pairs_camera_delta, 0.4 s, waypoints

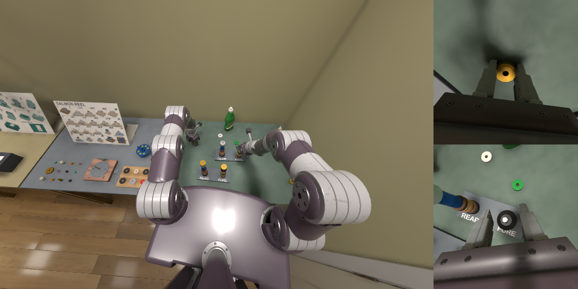R 153 9 898, -23 -3 97, 91 -36 21, 46. L -163 -10 1058, 0 52 86, 71 61 -37, 31. Base. Camera 915, 0 -52 -86

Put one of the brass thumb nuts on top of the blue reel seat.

R: position x=+16 y=-9 z=-45 rotation rx=-2.0 ry=-0.9 rz=-2.7 grip=+3 | L: position x=+21 y=-17 z=-52 rotation rx=+0.4 ry=+0.0 rz=+0.0 grip=-3
